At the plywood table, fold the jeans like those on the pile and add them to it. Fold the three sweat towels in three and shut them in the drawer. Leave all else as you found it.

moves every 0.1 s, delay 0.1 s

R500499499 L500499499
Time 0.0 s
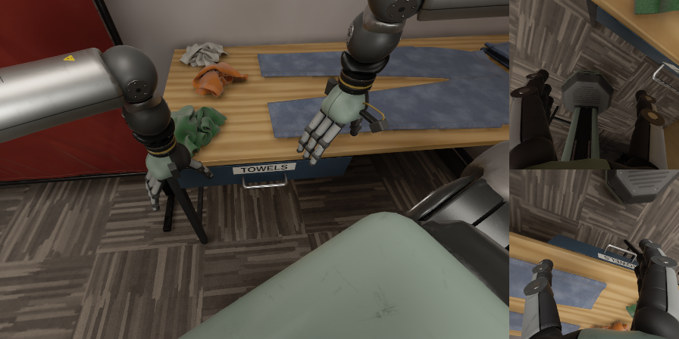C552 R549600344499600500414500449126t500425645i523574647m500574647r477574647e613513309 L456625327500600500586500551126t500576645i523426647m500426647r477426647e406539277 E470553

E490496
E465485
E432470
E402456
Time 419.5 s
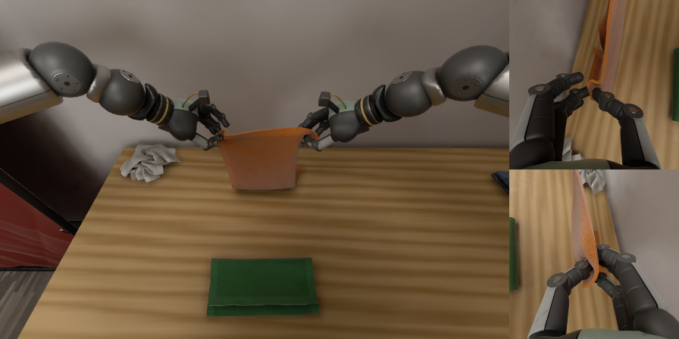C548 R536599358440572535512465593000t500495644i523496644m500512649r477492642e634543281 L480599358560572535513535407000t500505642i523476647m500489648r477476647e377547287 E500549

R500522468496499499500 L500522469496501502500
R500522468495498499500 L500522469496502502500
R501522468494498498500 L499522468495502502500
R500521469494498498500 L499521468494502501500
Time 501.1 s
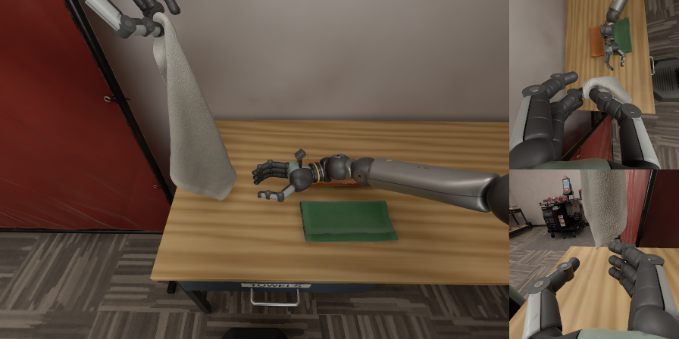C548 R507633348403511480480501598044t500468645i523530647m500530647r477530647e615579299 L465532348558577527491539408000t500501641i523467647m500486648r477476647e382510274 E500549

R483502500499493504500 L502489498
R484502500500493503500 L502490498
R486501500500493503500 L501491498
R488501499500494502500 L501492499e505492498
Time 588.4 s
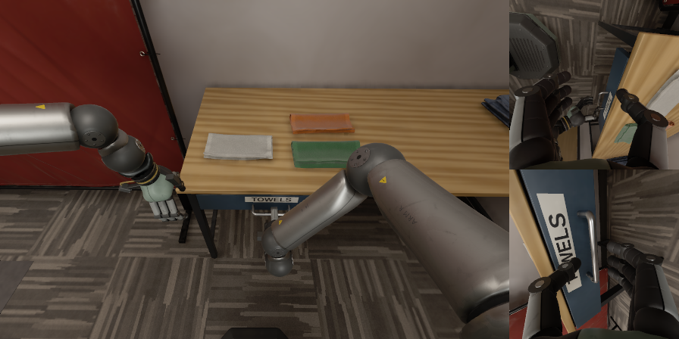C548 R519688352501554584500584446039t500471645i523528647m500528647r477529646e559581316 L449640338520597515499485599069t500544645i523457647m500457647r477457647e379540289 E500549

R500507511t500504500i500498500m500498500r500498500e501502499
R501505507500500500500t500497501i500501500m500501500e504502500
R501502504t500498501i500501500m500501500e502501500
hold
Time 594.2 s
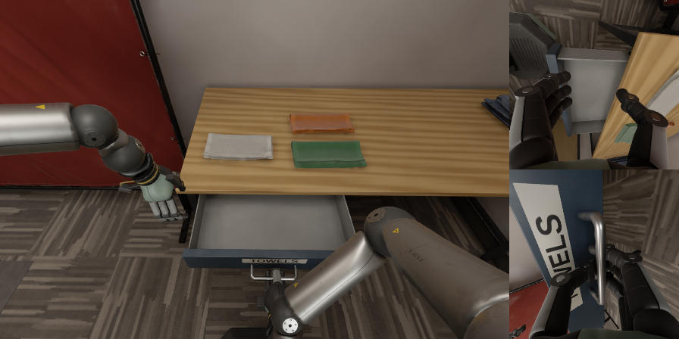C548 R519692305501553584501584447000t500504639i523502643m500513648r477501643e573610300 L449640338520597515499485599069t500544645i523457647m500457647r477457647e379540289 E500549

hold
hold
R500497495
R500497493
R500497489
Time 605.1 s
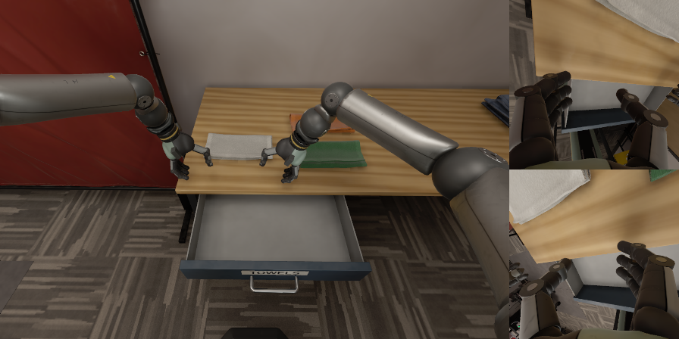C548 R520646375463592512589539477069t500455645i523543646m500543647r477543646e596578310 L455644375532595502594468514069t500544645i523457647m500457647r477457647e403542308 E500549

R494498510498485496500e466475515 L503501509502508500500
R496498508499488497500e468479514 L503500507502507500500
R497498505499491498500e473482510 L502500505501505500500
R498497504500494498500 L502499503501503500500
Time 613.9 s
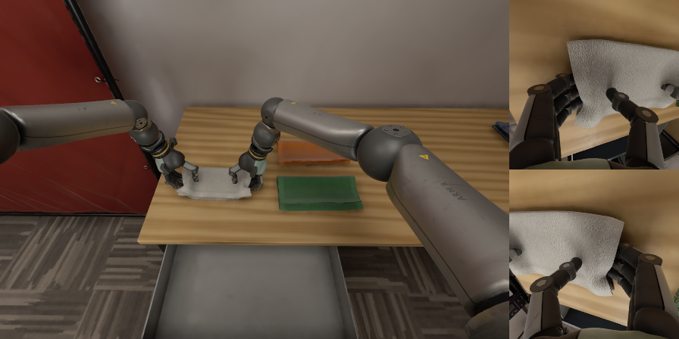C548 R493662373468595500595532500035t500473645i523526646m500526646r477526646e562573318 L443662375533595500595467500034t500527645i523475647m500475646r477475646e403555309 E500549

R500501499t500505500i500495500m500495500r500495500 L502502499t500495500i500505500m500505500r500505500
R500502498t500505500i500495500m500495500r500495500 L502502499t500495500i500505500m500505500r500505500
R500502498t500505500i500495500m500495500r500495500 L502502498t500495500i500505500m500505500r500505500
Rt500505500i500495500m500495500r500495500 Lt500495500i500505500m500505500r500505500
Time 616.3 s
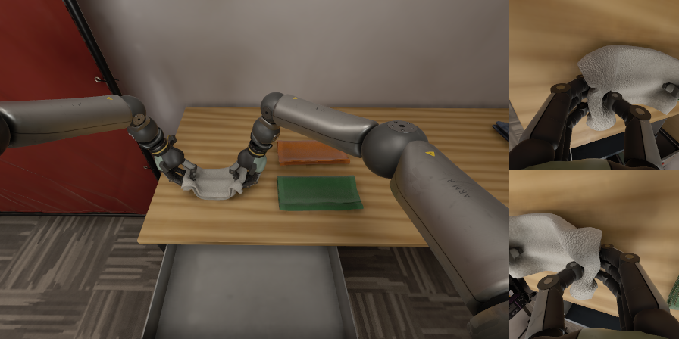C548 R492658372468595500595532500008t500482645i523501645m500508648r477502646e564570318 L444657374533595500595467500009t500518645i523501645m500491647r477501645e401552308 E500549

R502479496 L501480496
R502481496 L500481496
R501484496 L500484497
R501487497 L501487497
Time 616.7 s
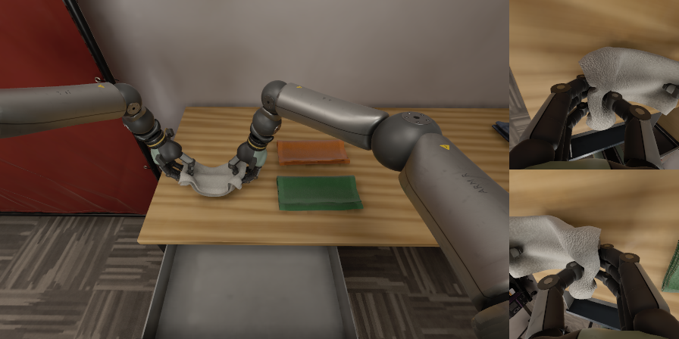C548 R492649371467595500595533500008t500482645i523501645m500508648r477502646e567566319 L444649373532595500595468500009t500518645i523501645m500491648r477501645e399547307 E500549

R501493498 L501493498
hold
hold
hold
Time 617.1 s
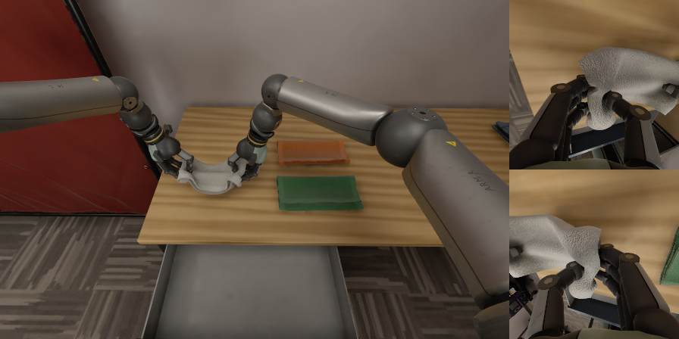C548 R492646371467595500595533500008t500482645i523501645m500508648r477502646e568565319 L444646372532595499595468500009t500518645i523501645m500491647r477501645e399545306 E500549

R503498491 L503497491
R506496483 L505495482
R509493475e523496498 L508492472501500499500
R511492468e527495497 L510491466
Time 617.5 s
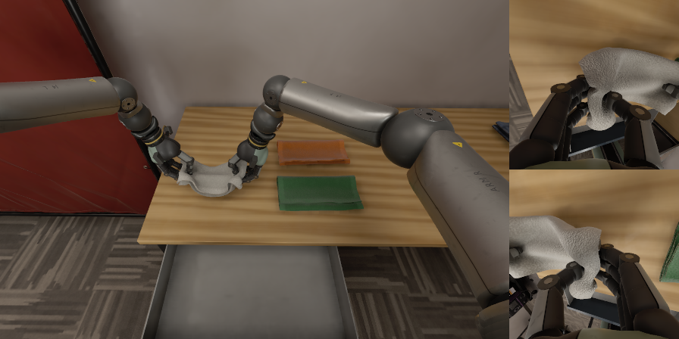C548 R493645367468595500595532500008t500482645i523501645m500508648r477502646e572565319 L445645369532595499595468500009t500518645i523501645m500491648r477501645e396544304 E500549

R512493465e526500496 L510492463
R512495465e524503495 L511494463
R513497466 L513496464
R514498465499500500500 L514498464
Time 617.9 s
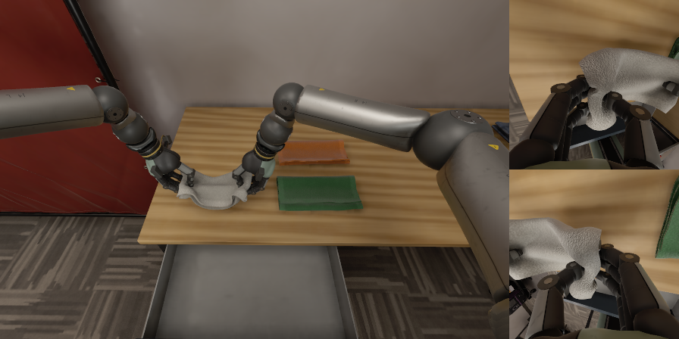C548 R497643354468595501595532500008t500482645i523501645m500508648r477502646e585564317 L449643354533594500594467500009t500518645i523501645m500491647r477501644e386543297 E500549

R515499465 L514499465
R516501464 L514500465
R516502464 L515501464
R516502465 L515502465e496500496
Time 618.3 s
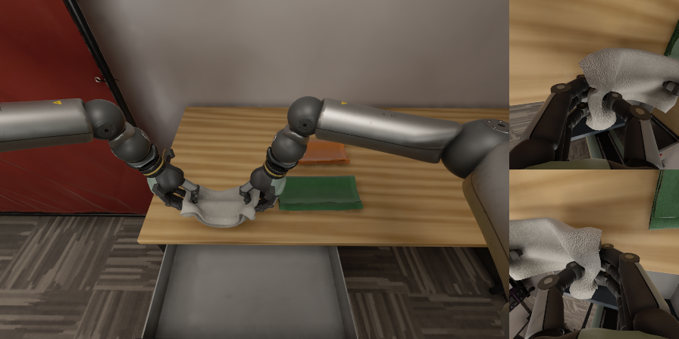C548 R504642338467595500595533499008t500482645i523501645m500508648r477502646e596566313 L455642339533594500594467500009t500518645i523501645m500491647r477501644e381544292 E500549

R516502465 L515502465
R516501465 L516501464
R515501465 L515501465
R515502465 L514501465
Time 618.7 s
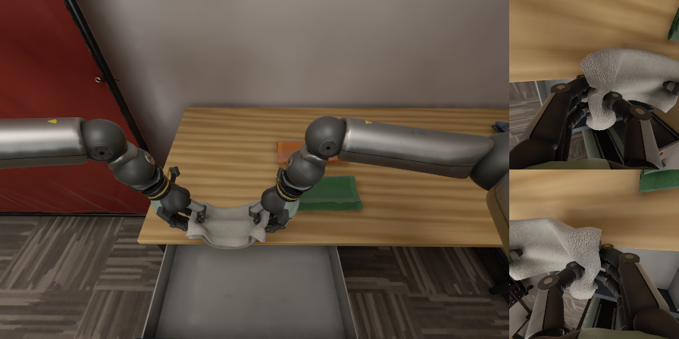C548 R510643323467595501595533500008t500482645i523501645m500508648r477502646e605569308 L462643323533595500595467500009t500518645i523501645m500491647r477501645e379544290 E500549

R516502465 L515501465
R516501464 L515502465
R516502464 L515502465e506500507
R515503465 L515503465
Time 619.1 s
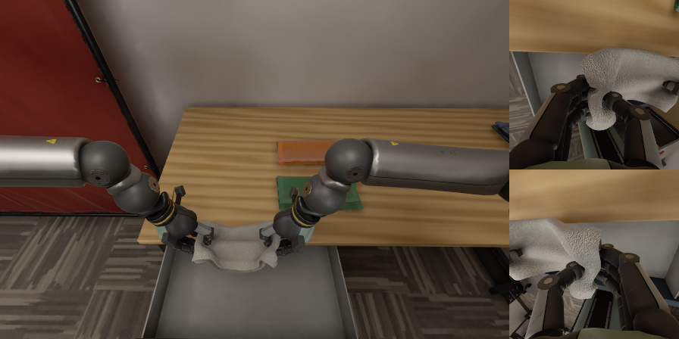C548 R517644308467595501595533500008t500482645i523501645m500508648r477502646e613570303 L469644308533595500595467500009t500518645i523501645m500491647r477501644e379547290 E500549

R514508467 L514508467
R513515469 L512515469
R509523476 L509523476
R506530484e506516489 L506530483
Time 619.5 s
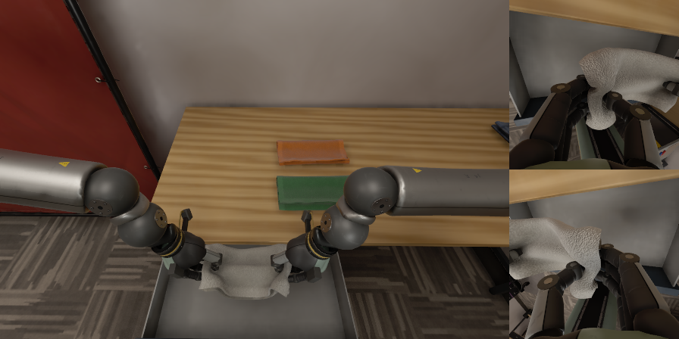C548 R523648294467595500595533500008t500482645i523501645m500508648r477502646e619574297 L475648294533595500595467500009t500518645i523501645m500491647r477501644e383550296 E500549

R503534490e503521488 L503535490
R501536495e503527485 L501536495
R500536496 L500536497
R500536496 L500536497e498534493
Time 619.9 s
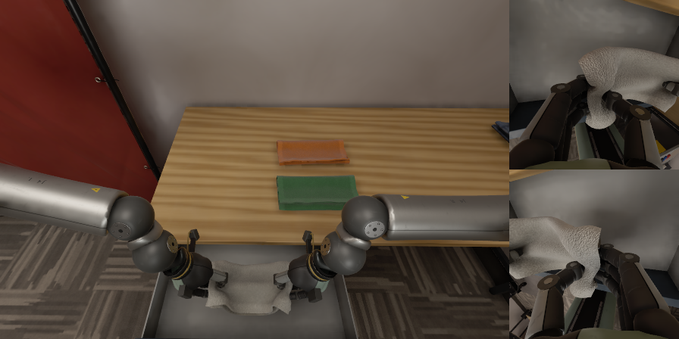C548 R525663289468595500595532499008t500482645i523501645m500508648r477502646e621584291 L477663289532595500595468500009t500518645i523501645m500491647r477501644e387561298 E500549

R500531497 L500532498
R500527498 L499527498
R500520499 L499520498
R500514498 L500514498
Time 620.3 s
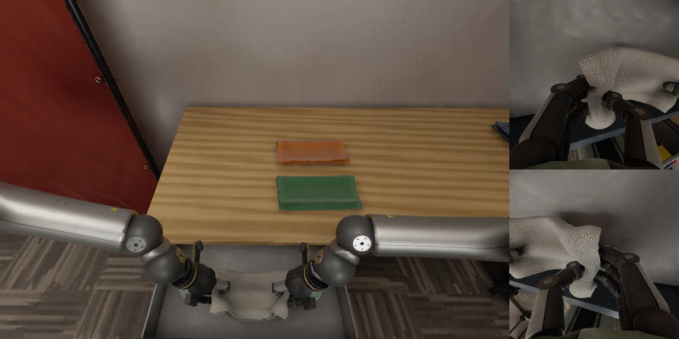C548 R525678288468595500595532499008t500482645i523501645m500508648r477502646e621592287 L477677288532595500595468500009t500518645i523501645m500491647r477501644e387573296 E500549

R500506498 L500507499
hold
hold
hold
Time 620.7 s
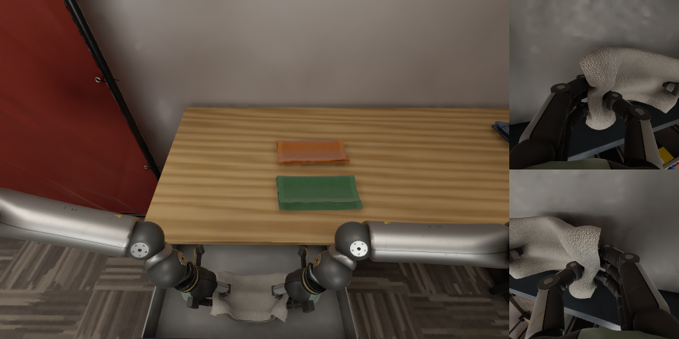C548 R525681288468595500595532499008t500482645i523501645m500508648r477502646e621594285 L476682288533595500595467500009t500518645i523501645m500491647r477501644e387576296 E500549

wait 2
R500499501 L499499500
hold
R499500500
hold
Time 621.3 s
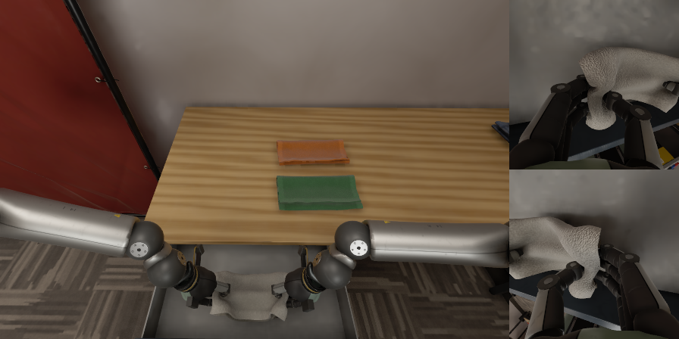C548 R525681288468595500595532499008t500482645i523501645m500508648r477502646e621593286 L476682288533595500595467500009t500518645i523501645m500491647r477501644e387576296 E500549

hold
hold
R501503499 L500504499
R501507499 L500508499
R500509499 L500510499
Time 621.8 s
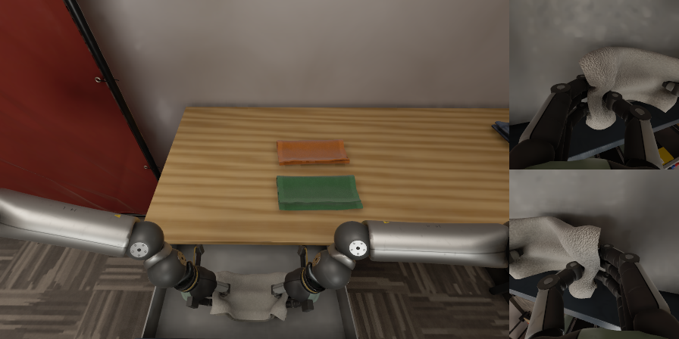C548 R525682288468595500595532499008t500482645i523501645m500508648r477502646e620594285 L476682288533595500595467500009t500518645i523501645m500491647r477501644e387576296 E500549

R500510499 L500510499
R501510499 L500509499
R501509499 L500509500
R500509499 L500509499
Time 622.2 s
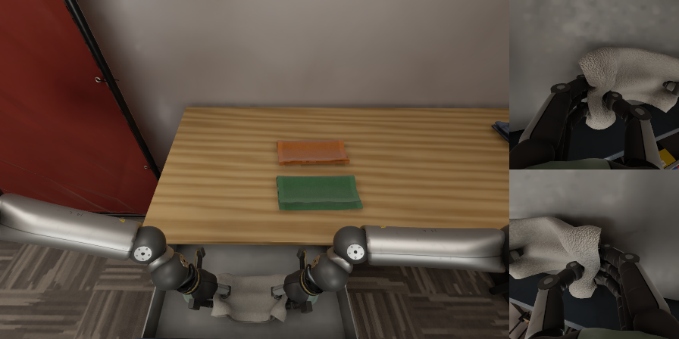C548 R525687288468595500595532499008t500482645i523501645m500508648r477502646e620596284 L476687288532595500595468500009t500518645i523501645m500491647r477501644e388579295 E500549

R500509499 L500509499
R501509499 L499509500
R501509499500500501500 L500509499
L500505499
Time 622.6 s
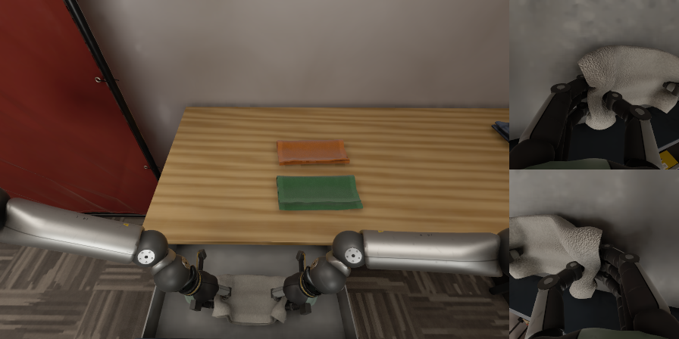C548 R525691288468595500595532499008t500482645i523501645m500508648r477502646e620598283 L476691288532595500595468500009t500518645i523501645m500491647r477501645e389582295 E500549

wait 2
R500500500
Rt500522490i500492496m500486494r500491496 L500500499i500507496r500505497
Rt500511495i500504500m500497497r500502499 Lt500490495i500495500m500503497r500494500
Rt500490500i500520502m500519500r500524502 Lt500511500i500476503m500482500r500479503
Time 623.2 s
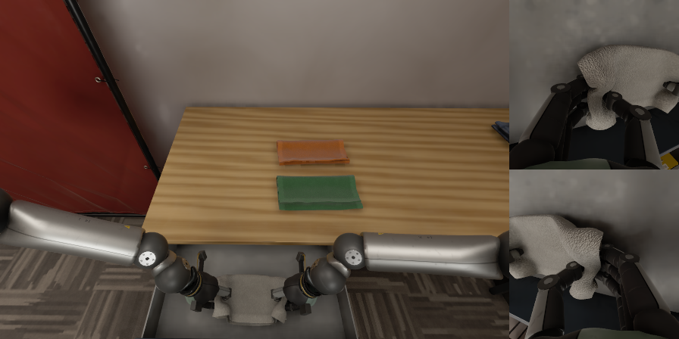C548 R525693288467594500594533500008t500482645i523501645m500508648r477502646e620598282 L476693288533595500595467500009t500518645i523501645m500491647r477501644e389583295 E500549

Rt500475500i500534502m500530499r500538501 Lt500525500i500463502m500474500r500460502
Rt500471500i500538500m500528499r500535500 Lt500529500i500467501m500476500r500463501
Ri500526499m500522498r500525498 Lt500521500i500476499m500478499
R502500499t500489499i500519498m500511499r500519498 L499499500t500511500i500486499m500485499r500487499
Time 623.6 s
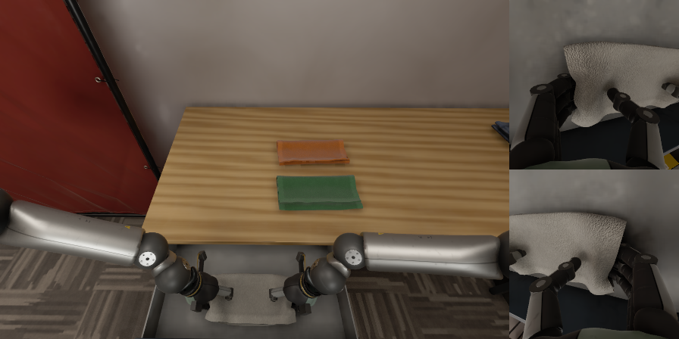C548 R525692288467594500594533499049t500466646i523528647m500532647r477530647e620598283 L476693288533595500595467500047t500535645i523471648m500470647r477469647e389583295 E500549

R503501499t500497500i500514499r500515499 L497500500t500504500m500487499r500490500
R503501499i500512500r500512500 L496500500t500501500m500489499r500492500
R504501499i500510500r500510500 L496500499r500493500
R505501499500500500500r500508501 L495500499m500493500e494501494
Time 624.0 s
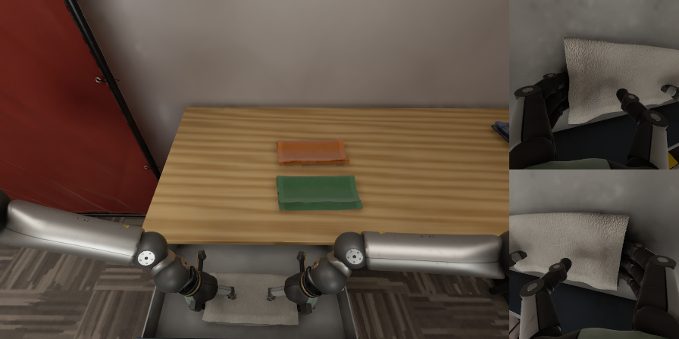C548 R525692288468595500595532500070t500455645i523543645m500543646r477544645e620598283 L476692288532595500595468500069t500545645i523458647m500458646r477458646e388582295 E500549

R505501499i500507501 L494500500e492503491
R506501499r500505501 L494499500r500497501e492503491
R506500499i500504501r500503501 L494499499
R506500499i500503501r500502501 L495499499m500499501r500499501
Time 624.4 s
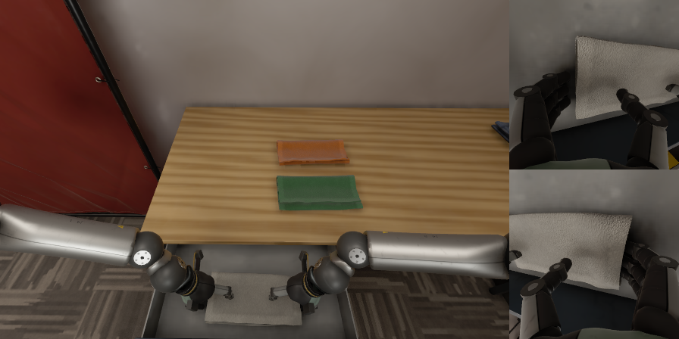C548 R527691288468595500595532500070t500456645i523547646m500543646r477547646e622597282 L473692288532595500595468500074t500545645i523457647m500453646r477454646e386583292 E500549

R506500499i500501501r500501501 L495498499r500500501
R506499498i500500501r500500501 L495498499m500502501
R505499498r500499500 L495498499m500504500r500503500
R504499499i500499500 L496498499m500504500
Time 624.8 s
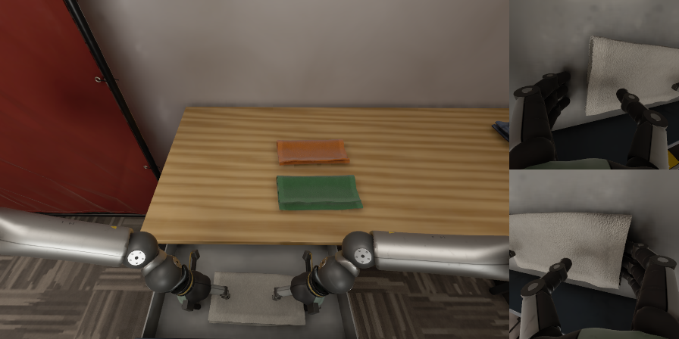C548 R530690288468595500595532500070t500456645i523547647m500543646r477547647e624595280 L471691288532595500595468500074t500544645i523457647m500452647r477454647e383582290 E500549

R504499499i500499500r500498500 L497498499m500503500r500503499
R503499499i500498500r500498500 L497499500m500502500
R502499499r500498500 L498499500
R502498499i500498500r500498500 L499498499
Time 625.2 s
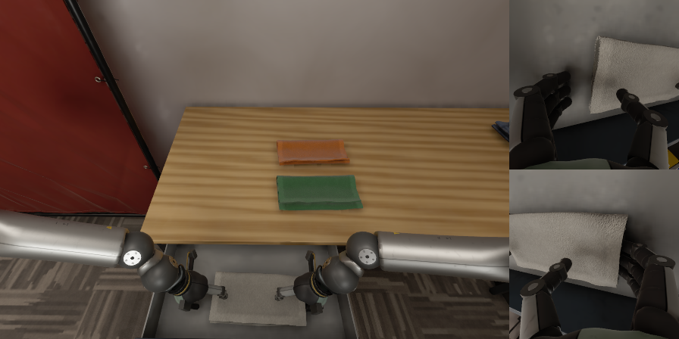C548 R531690288468595500595532500070t500456645i523545647m500543646r477545647e625594279 L469691288532595500595468500071t500544645i523457647m500456647r477457647e382581289 E500549

R502493499 L499493499
R502488499 L498488499
R502483500 L497483499
R502481499 L497481499
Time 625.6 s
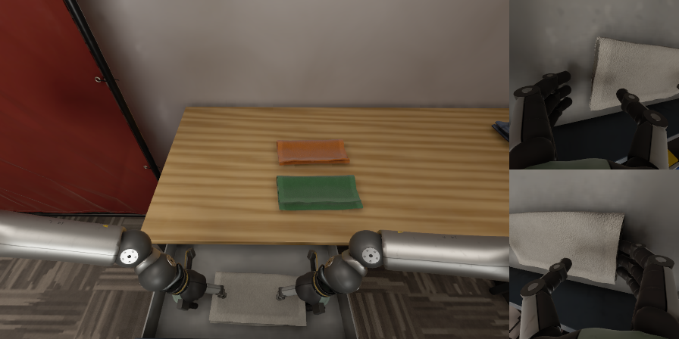C548 R532688288468595500595532500070t500455645i523544647m500543646r477544647e626593279 L469688288532595500595468500070t500544645i523457647m500457647r477457646e381579288 E500549

R502483500 L497484499
R502488499 L498488500
R501493499 L499493499
hold
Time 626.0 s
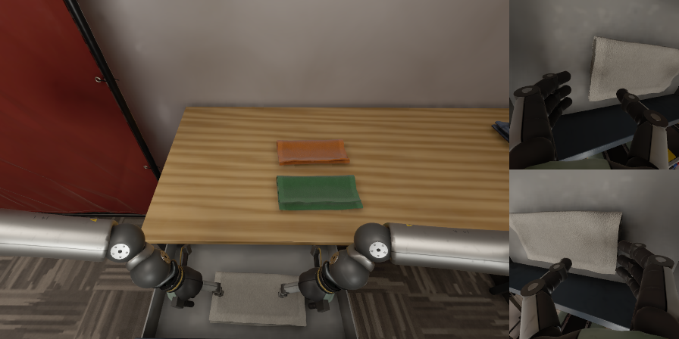C548 R533681288468595500595532500070t500455645i523544647m500543646r477544647e628589279 L468681288533595500595467500070t500544645i523457647m500457647r477457646e378575286 E500549

hold
hold
R500491500 L501490500
R501480500 L502479500
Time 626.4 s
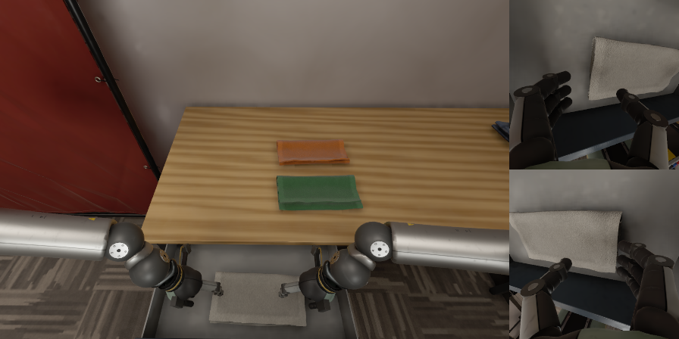C548 R533680288468595500595532500070t500455645i523544647m500543646r477544647e628589279 L467680288532595500595468500070t500544645i523457647m500457647r477457646e378575286 E500549

R502468501e502482508 L503468501
R502460502 L504460501
R503458503 L505457502e502473508
R505459505 L507458505500500501500
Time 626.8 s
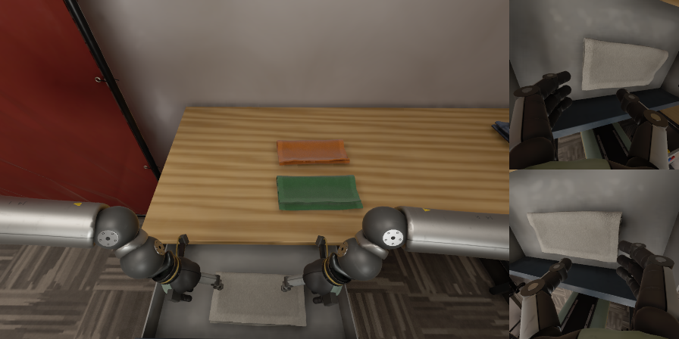C548 R534665289467594500594533500070t500455645i523544647m500543646r477544647e630582282 L469665289533594500594467500070t500544645i523457647m500457647r477457646e377568287 E500549

R510463512 L513463512
R517470520 L519470520
R521480527 L524480527
R524489531 L527488531
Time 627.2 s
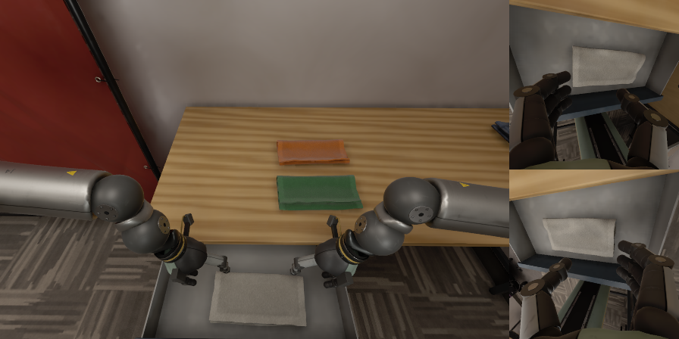C548 R540650296467595500595533500070t500455645i523544647m500543646r477544647e633572281 L476650296532595500595468500070t500544645i523457647m500457647r477457646e382557294 E500549

R525493533 L528493533
R526494533 L527494532
R526494533 L527494533e528494520
R526495533 L527495533e529492519
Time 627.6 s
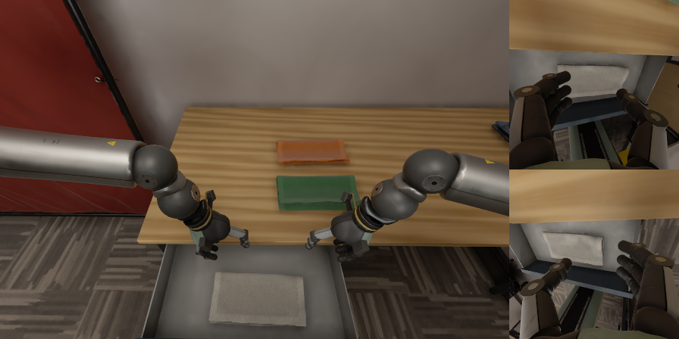C548 R551647311467594500594533500070t500455645i523544647m500543646r477544647e637567276 L488647311532595500595468500070t500544645i523457647m500457647r477457646e394554304 E500549

R525495533 L527495532e529494517
R525495533 L527495532e528498515
R525495533 L526495533
R525496533 L525496534
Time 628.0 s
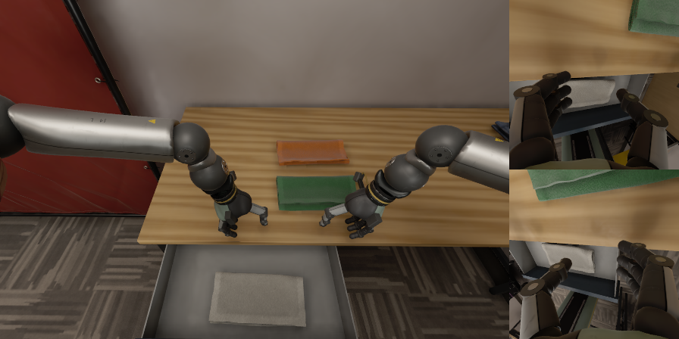C548 R562645326467594500594533500070t500455645i523544647m500543646r477544647e638565275 L500645326532595500595468500070t500544645i523457647m500457647r477457646e407552312 E500549

R524499534 L525499534
R523501535 L525502534
R523503535e490496516 L524503534
R522504535e488493518 L523504534
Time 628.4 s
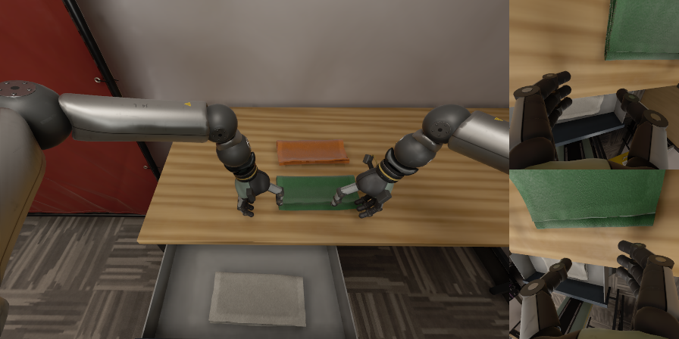C548 R573646341467594500594533500070t500455645i523544647m500543646r477544647e635564279 L511646341532595500595468500070t500544645i523457647m500457647r477457646e420552317 E500549

R522503536e485492521 L522504535
R521504534e483491524 L522504534
R519504531e482491523 L520504530
R516502525e483495518 L517503525
